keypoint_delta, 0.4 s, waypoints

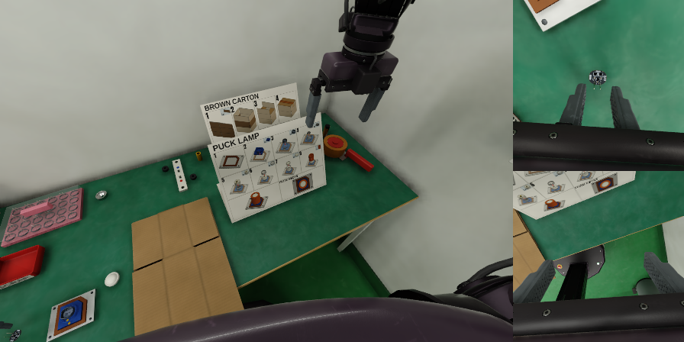R 170 253 348, 0 100 0, 99 0 16, 110. L -648 649 -8, 0 100 0, -11 0 -99, 30. Base. Camera 691, 0 78 63, 100 0 0

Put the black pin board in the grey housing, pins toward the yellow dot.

R501500500499500500499500500 L499520500502500508501500493 B500499500
